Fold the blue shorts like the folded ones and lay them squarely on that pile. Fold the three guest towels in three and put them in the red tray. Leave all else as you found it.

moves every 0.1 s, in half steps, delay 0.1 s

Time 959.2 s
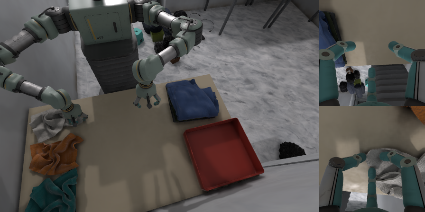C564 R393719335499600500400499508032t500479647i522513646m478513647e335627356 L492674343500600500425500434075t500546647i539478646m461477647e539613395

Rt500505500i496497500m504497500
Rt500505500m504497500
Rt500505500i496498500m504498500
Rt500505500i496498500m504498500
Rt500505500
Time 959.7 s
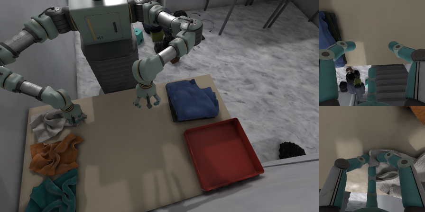C564 R393720335499600499400499508019t500487647i518510646m484509646e335627356 L492674343500600500425500434075t500546647i539478646m461477647e539613395

Rt500505500i497498501m503498501
Rt500506499i497498500m503497500
Rt500507499i499499500m504497500
Rt500503499i500499500m505496500
Rt500506497i494496497m506496497
Rt500517490i480488489m519488488
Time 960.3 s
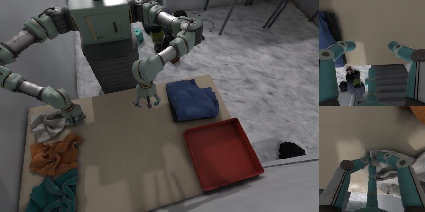C564 R393719335499600499400499508013t500491648i517510647m487509648e335627356 L492674343500600500425500434075t500546647i539478646m461477647e539613395

R497504504t500526483i470482479m528482477
Rt500528481i470482477m530480474
Rt500526482m529480475
R497504504i474485479
hold
hold
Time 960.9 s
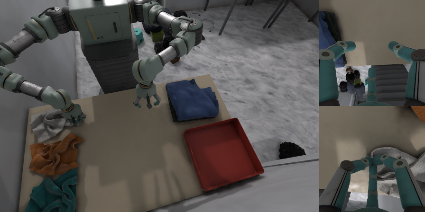C564 R393720335500600500400500508004t500494646i510506644m491508646e334628356 L492674343500600500425500434075t500546647i539478646m461477647e539613395

hold
R496504502
hold
hold
hold
hold
hold
R495504503
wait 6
R497506504
hold
R497504504
hold
hold
hold
hold
R499492503
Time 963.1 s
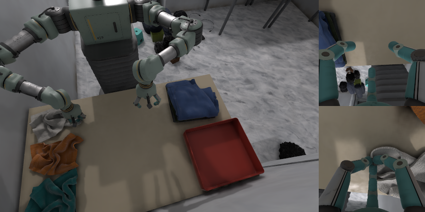C564 R393720335500600500400500508004t500494646i510506644m491508646e334628356 L492674343500600500425500434075t500546647i539478646m461477647e539613395

R499486503
R504468503502502499500
R509450504501504497500
R515436503499506498500
R518430504500510500500
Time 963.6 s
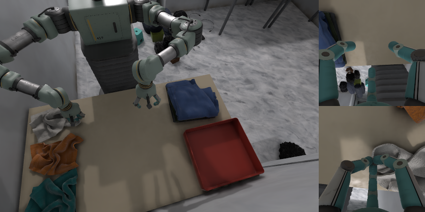C564 R393714335500600500400500510004t500494646i510506644m491508646e333625356 L492674343500600500425500434075t500546647i539478646m461477647e539613395

R524430503500512500500
R527434504500514500500
R531438503500516500500
R532442505501516502500
R527454504501512502500
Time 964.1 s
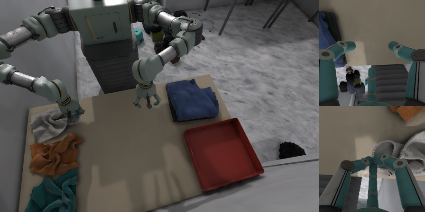C564 R399700335501600500402501520004t500494646i510506644m491509645e335618357 L492674343500600500425500434075t500546647i539478646m461477647e539613395

R520466503500508500500
R511482503
hold
hold
hold
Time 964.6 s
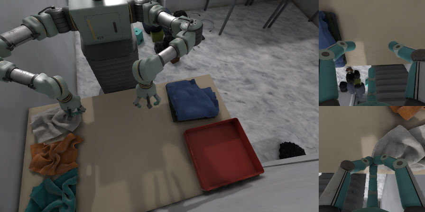C564 R402695335500600500403500525004t500494646i510506644m491509645e338614356 L492674343500600500425500434075t500546647i539478646m461477647e539613395

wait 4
R499496503
R502490504500502500500
R504482503498504501500
R508466502497506499500
R512450505495510498500
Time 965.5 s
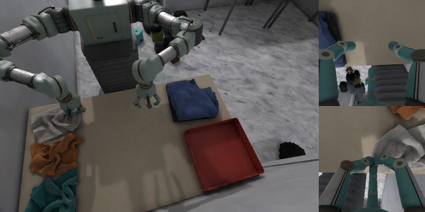C564 R402694335500600500403500525004t500494646i510506644m491509645e338614356 L492674343500600500425500434075t500546647i539478646m461477647e539613395

R516432505494514497500
R521420505492516498500
R526412502491518496500e516452509
R530408500491518496500e519448510
R530406500491520496500
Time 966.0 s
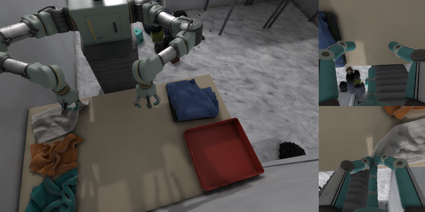C564 R406679335502600495406504535004t500494646i510505644m492509645e339606358 L492674343500600500425500434075t500546647i539478646m461477647e539613395

R531408499491520496500
R533410498491520496500
R535410497490522494500m527480476
R536410494489524492500
R537412493488528491500
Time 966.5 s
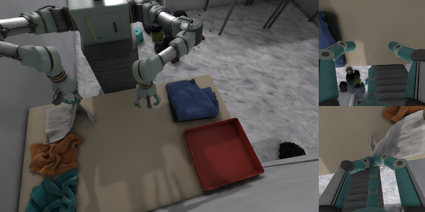C564 R413659334504599487413510548004t500494646i510505644m492509645e343595361 L492674343500600500425500434075t500546647i539478646m461477647e539613395

R540414490488528491500
R541414487488530491500
R543416483488528491500
R543416483487528489500
R545416482487528489500
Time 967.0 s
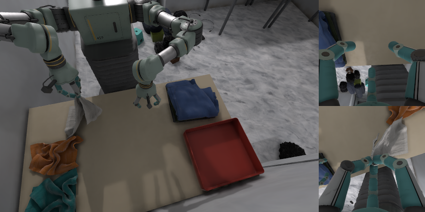C564 R422640331507597477427521565004t500494646i511505644m492509645e350586364 L492674343500600500425500434075t500546647i539478646m461477647e539613395

R544416481487530489500
R544416481489530488500
R542416482488530486500
R541418482487530484500
R539420483486530483500
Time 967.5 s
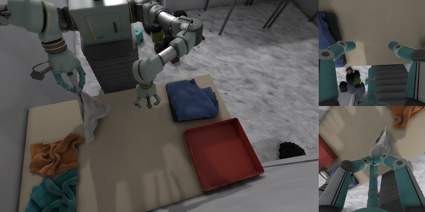C564 R432622326510594467445533577004t500494646i511504644m493509645e360577367 L492674343500600500425500434075t500546647i539478646m461477647e539613395

R534430484487526484500
R529442486488522486500
R520460491493516490500
R513474495494510494500
R504484498498506496500
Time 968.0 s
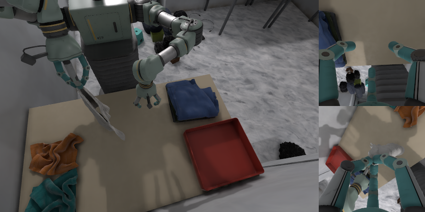C564 R440608321512589456465545582003t500494646i511504644m494509645e368572370 L492674343500600500425500434075t500546647i539478646m461477647e539613395

hold
R499496503
hold
hold
hold
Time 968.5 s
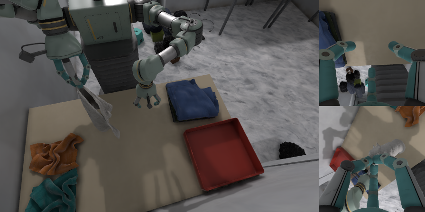C564 R441606321512589455468546583003t500494646i511504644m494509645e369571371 L492674343500600500425500434075t500546647i539478646m461477647e539613395

hold
R497498504
hold
hold
R497498504
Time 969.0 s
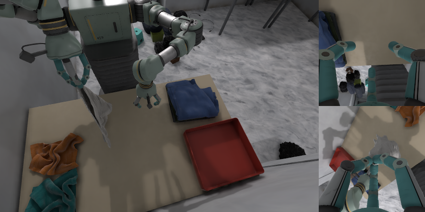C564 R441606321512589455468546583003t500494646i511504644m494509645e369571371 L492674343500600500425500434075t500546647i539478646m461477647e539613395

hold
hold
hold
hold
hold
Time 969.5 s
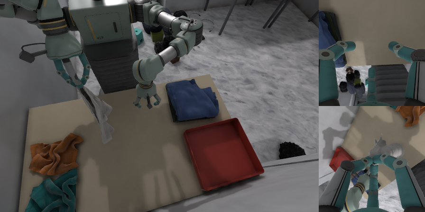C564 R441606321512589455468546583003t500494646i511504644m494509645e369571371 L492674343500600500425500434075t500546647i539478646m461477647e539613395

hold
hold
hold
hold
hold
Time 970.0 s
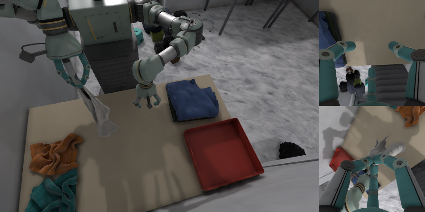C564 R441606321512589455468546583003t500494646i511504644m494509645e369571371 L492674343500600500425500434075t500546647i539478646m461477647e539613395

hold
hold
hold
hold
hold
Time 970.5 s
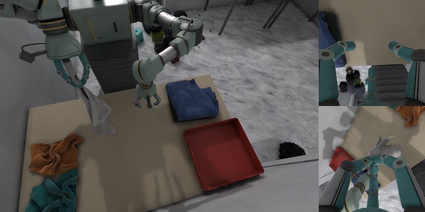C564 R441606321512589455468546583003t500494646i511504644m494509645e369571371 L492674343500600500425500434075t500546647i539478646m461477647e539613395

hold
hold
hold
hold
hold
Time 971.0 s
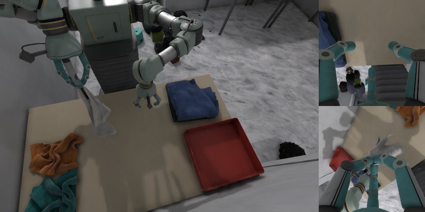C564 R441606321512589455468546583003t500494646i511504644m494509645e369571371 L492674343500600500425500434075t500546647i539478646m461477647e539613395

hold
hold
hold
hold
hold
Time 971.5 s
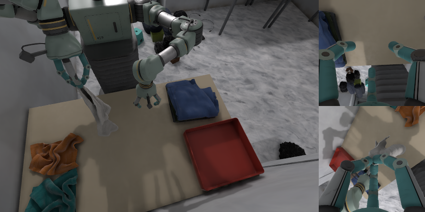C564 R441606321512589455468546583003t500494646i511504644m494509645e369571371 L492674343500600500425500434075t500546647i539478646m461477647e539613395

hold
hold
hold
hold
hold
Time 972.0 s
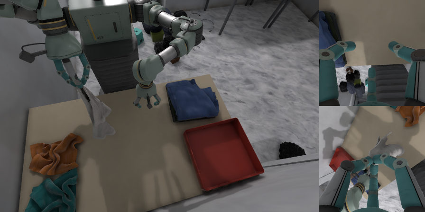C564 R441606321512589455468546583003t500494646i511504644m494509645e369571371 L492674343500600500425500434075t500546647i539478646m461477647e539613395

hold
hold
hold
hold
hold
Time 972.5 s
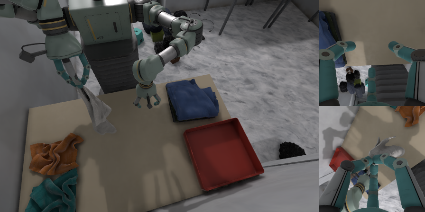C564 R441606321512589455468546583003t500494646i511504644m494509645e369571371 L492674343500600500425500434075t500546647i539478646m461477647e539613395

hold
hold
hold
hold
hold
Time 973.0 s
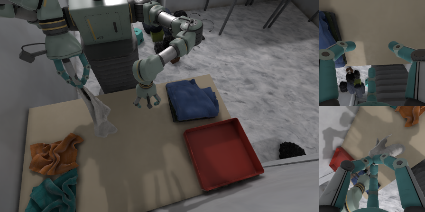C564 R441606321512589455468546583003t500494646i511504644m494509645e369571371 L492674343500600500425500434075t500546647i539478646m461477647e539613395

hold
hold
hold
hold
hold
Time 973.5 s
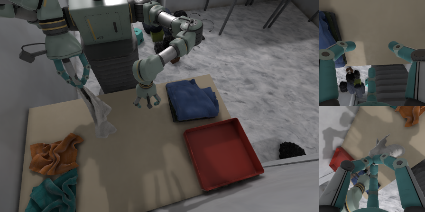C564 R441606321512589455468546583003t500494646i511504644m494509645e369571371 L492674343500600500425500434075t500546647i539478646m461477647e539613395

hold
hold
hold
hold
hold
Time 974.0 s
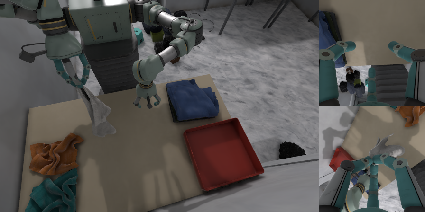C564 R441606321512589455468546583003t500494646i511504644m494509645e369571371 L492674343500600500425500434075t500546647i539478646m461477647e539613395

hold
hold
hold
hold
hold
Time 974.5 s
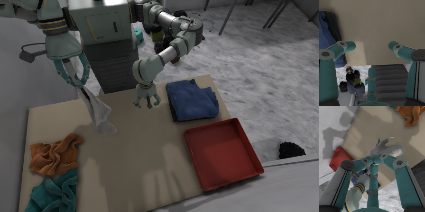C564 R441606321512589455468546583003t500494646i511504644m494509645e369571371 L492674343500600500425500434075t500546647i539478646m461477647e539613395

hold
hold
hold
hold
hold
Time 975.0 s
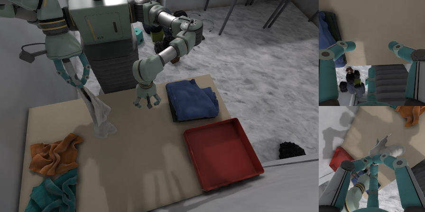C564 R441606321512589455468546583003t500494646i511504644m494509645e369571371 L492674343500600500425500434075t500546647i539478646m461477647e539613395

hold
hold
hold
hold
hold
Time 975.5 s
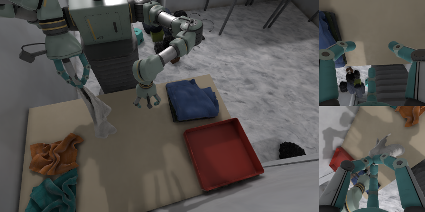C564 R441606321512589455468546583003t500494646i511504644m494509645e369571371 L492674343500600500425500434075t500546647i539478646m461477647e539613395

hold
hold
hold
hold
hold
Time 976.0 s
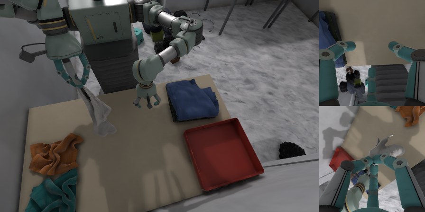C564 R441606321512589455468546583003t500494646i511504644m494509645e369571371 L492674343500600500425500434075t500546647i539478646m461477647e539613395

hold
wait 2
R499498503498498501500 L499496503501498502500t500498500i499500500m501501500
R499498503499494503500 L498496501500496504500t500495500i496502500m504503500
R499496503498488505500 L500494500502494508500t500495500
R499496503498482508500 L499492498503490514500t500495500i496502500m504502500
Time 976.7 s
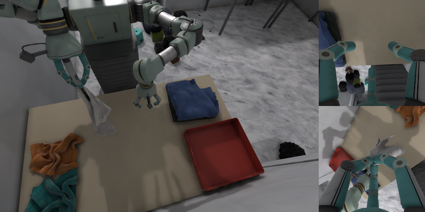C564 R441606321512588455466546582003t500494646i511504644m494509645e369571371 L492674343499600500425499433073t500544647i538478646m461478647e539614395

R500496504497476511500 L501488497506486519500t500499500i499500500m501500500
R503498505498470513500 L501486497506484524500t500493498i492504498m508504498
R503498505499466514500 L501486497507482526500t500498500i497501500m503501500
R503498505497464515500 L498484496507482526500t500494499i494504499m507504499
R501498506497464515500 L500486496508480527500t500501501i501500501m499499501
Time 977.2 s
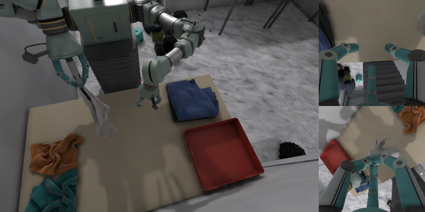C564 R441606321514589456448544573003t500494646i511504644m493509645e369571371 L492672342484599503433492426058t500537646i532481646m468482646e542617397

R500496504497464515500 L500486496508480527500
R500496504497464515500 L500486496508480527500
R502496504498464517500 L498486496508480527500
R503498505498464517500 L498484496508480527500m499500500
R501498506497464515500 L498486496508480527500
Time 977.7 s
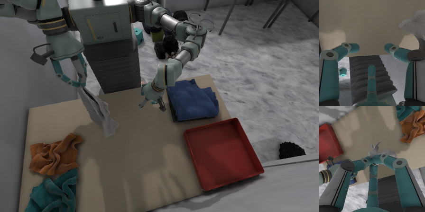C564 R442606322514590459425537554003t500494646i511504644m493509645e369571371 L491669340463593506448485416059t500537647i532482646m468481647e546622399

R500498504497462515500 L501486497507482526500
R500496504497462515500 L499486498507482526500
R500496504497464515500 L498486496506480528500
R501498506497464515500 L498486496508480527500
R500498504497464515500 L498486496508480527500
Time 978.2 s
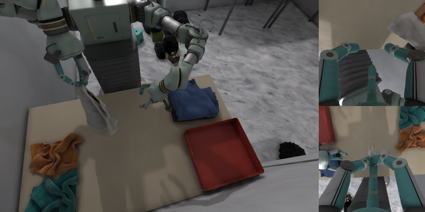C564 R443606323515591461408528529003t500494646i511503644m493508645e370571371 L490666339444583504465481408059t500537647i532481646m467481647e549628402

R500498504498464517500 L498486496508480527500
R500496504498464517500 L498488496508480527500
R501498506498464517500 L498486496508480527500
R503498505497464515500 L496486497508480527500
R500498504497464515500 L497486499508480527500
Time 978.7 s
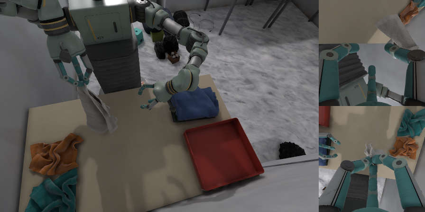C564 R443606323514592463401515502002t500494646i510503643m492508645e372570372 L490663338428569499484482403059t500537647i532481646m467481647e552636405

R500496504497464515500 L497486499506480528500
R500496504495464516500 L496486497505482527500
R500498504495464516500 L496488497507482526500
R500498504497464515500 L496486497508480527500
R500498504497464515500 L496488497508480527500
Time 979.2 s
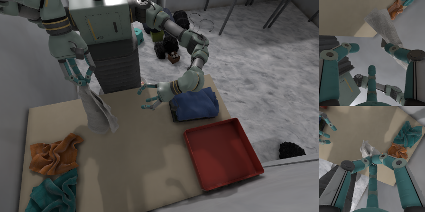C564 R444606324512593464403503474002t500495646i510502643m492508645e374569372 L490660336415553491502486401059t500537647i532481646m467481647e555643409

R500496504498464517500 L496486497508480527500
R501496506498464517500 L496488497508480527500
R500496504497464515500 L496488497507482526500
R500498504498470513500 L497488499505484522500
R499498503499474510500i474489480 L497488499505486518500
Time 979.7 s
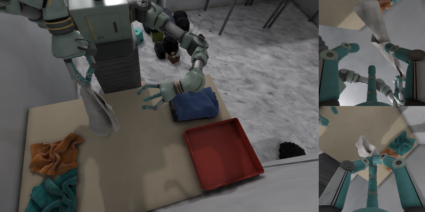C564 R445606324510594466415490448002t500495646i510502643m492507645e376569373 L489658335408535480519495402059t500538647i532481646m467481647e558651414

R497498504499482507500 L496490500503490514500
R497498504498488505500 L496496500503494510500
hold
hold
L496496502
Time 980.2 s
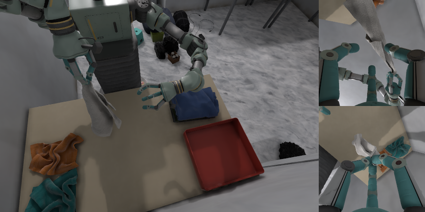C564 R445606325509594467423485438002t500495646i510502643m491507645e377568373 L489656334407526475526500404059t500538647i532481646m467481647e559655417

hold
hold
hold
hold
R494496501
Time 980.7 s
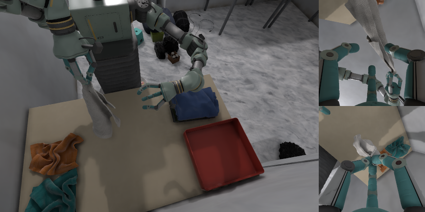C564 R445606325509594466423485438002t500495646i510502643m491507645e377568373 L489656334407526475526500404059t500538647i532481646m467481647e559655417

hold
L494498501
R496498502
hold
hold
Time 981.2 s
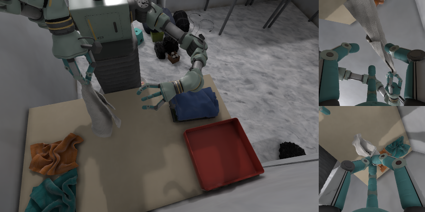C564 R445606324509594466423485438002t500495646i510502643m491507645e377568373 L488656334407526475526500404059t500538647i532481646m467481647e559655417

L499496503
hold
hold
hold
hold
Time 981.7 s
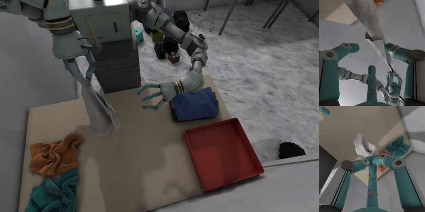C564 R445606324509594466423485438002t500495646i510502643m491507645e377568373 L489656334407526475526500404059t500538647i532481646m467481647e559655417

hold
hold
hold
hold
hold
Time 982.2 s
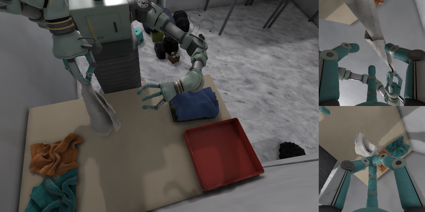C564 R445606324509594466423485438002t500495646i510502643m491507645e377568373 L489656334407526475526500404059t500538647i532481646m467481647e559655417

hold
hold
hold
hold
hold
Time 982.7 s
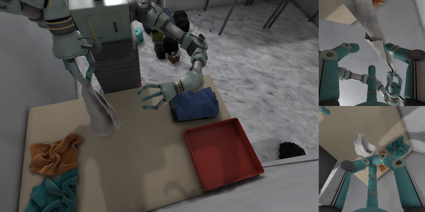C564 R445606324509594466423485438002t500495646i510502643m491507645e377568373 L489656334407526475526500404059t500538647i532481646m467481647e559655417

hold
hold
hold
hold
hold
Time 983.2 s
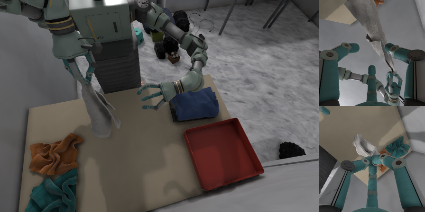C564 R445606324509594466423485438002t500495646i510502643m491507645e377568373 L489656334407526475526500404059t500538647i532481646m467481647e559655417

hold
hold
hold
hold
hold
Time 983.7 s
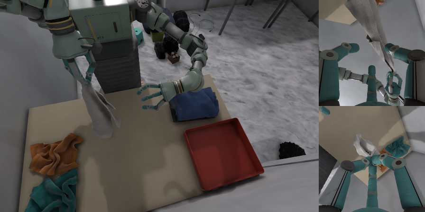C564 R445606324509594466423485438002t500495646i510502643m491507645e377568373 L489656334407526475526500404059t500538647i532481646m467481647e559655417

hold
R496498502500498500500 L494498501t500497500i498501500m503501500
R496498502500496500500 L491496500t500495500i496502500m505503500
R496498502500492500500 L487496498498504501500t500495500
R496498502500488500500 L485494497499506503500t500495500i496502500m505503500
R495498503500482500500 L479494495499508503500t500497499i497502499m504502499
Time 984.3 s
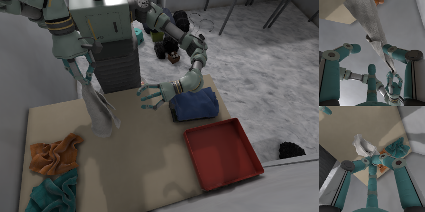C564 R445606325510594467425485435002t500495646i510502643m491507645e377568373 L488656334406525475525500403051t500533647i529483646m471483647e558655416

R495498503500480500500 L474494494499508503500t500492498i490506497m510506497
R495496503500476500500 L471494493499510503500t500498500i498501500m502501500
R496498502500476500500 L469494494499510503500t500501501i501500501m499499501
R496498502499476498500 L471492493499510503500
R497498504499476498500 L470492491500510504500i502499501
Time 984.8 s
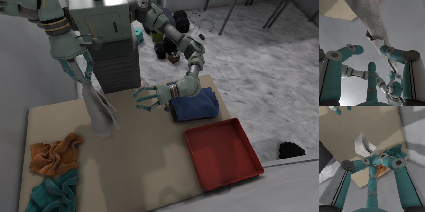C564 R445606325515594469437485424002t500495646i510502643m491507645e374570372 L482655332404523482518500402042t500529647i525486646m476486646e554655411

R496498502500476500500 L470492491500510504500t500501500
R496498502500476500500 L468492492500510504500m499500500
R496498502500476500500 L471492493497510504500
R497496504500476500500 L471494493497510504500
R497496504500476500500 L471494493499510503500
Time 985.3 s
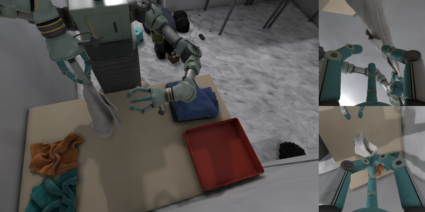C564 R445606325521594472452485414002t500494646i510502643m491506645e371571370 L476654330403520490510500401045t500531647i526485647m474485647e549655405

R496498502500476500500 L471494493499510503500
R496498502500480500500 L475494496499508503500
R496498502500484500500 L479494495499506503500
R497498504500488500500 L486494499
L490496499500504500500
